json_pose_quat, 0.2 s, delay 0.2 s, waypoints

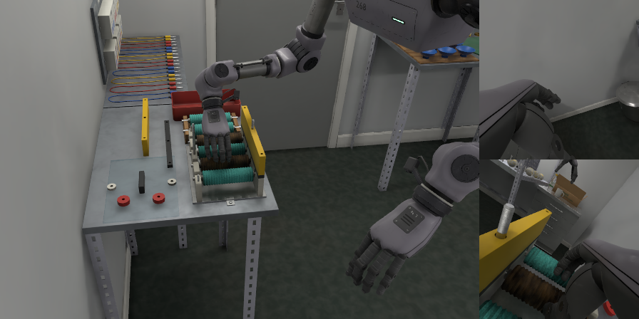R 357 -243 84, -3 16 -99, 32 94 14, 45, tips 15 17 124, 23 76 125, 5 76 125, -13 77 122, -34 77 109. L 355 387 235, 0 0 -100, -100 0 0, 96, tips 15 12 123, 26 -105 124, 5 -106 125, -16 -106 122, -40 -102 103. Base. Camera 840 729 836, -39 -71 -58, -88 47 2
{"right": {"position": [0.357, -0.243, 0.084], "rotation": [0.029, -0.161, -0.984, -0.076], "gripper": 0.045, "thumb": [0.015, 0.017, 0.124], "index": [0.023, 0.076, 0.125], "middle": [0.005, 0.076, 0.125], "ring": [-0.013, 0.077, 0.122], "little": [-0.034, 0.077, 0.109]}, "left": {"position": [0.355, 0.387, 0.235], "rotation": [0.000, 0.707, -0.707, 0.000], "gripper": 0.096, "thumb": [0.015, 0.012, 0.123], "index": [0.026, -0.105, 0.124], "middle": [0.005, -0.106, 0.125], "ring": [-0.016, -0.106, 0.122], "little": [-0.040, -0.102, 0.103]}, "base": [0.000, 0.000, 0.000]}

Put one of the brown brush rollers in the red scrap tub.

{"right": {"position": [0.356, -0.243, 0.054], "rotation": [0.028, -0.163, -0.983, -0.075], "gripper": 0.044, "ring": [-0.014, 0.077, 0.122]}}
